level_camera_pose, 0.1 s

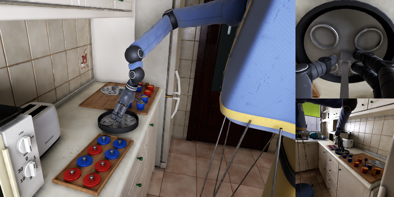R -134 521 1006, -35 93 9, -26 0 -97, 30, tips 0 -27 176, 15 26 178, -15 26 178. Base. Camera 1462, 2 38 93, 100 -4 0
R467630502465593509474500403030t500500500i500500500m500500500 B500500500

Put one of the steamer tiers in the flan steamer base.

R467630502465593509474500403027t500503500i500497500m500496500
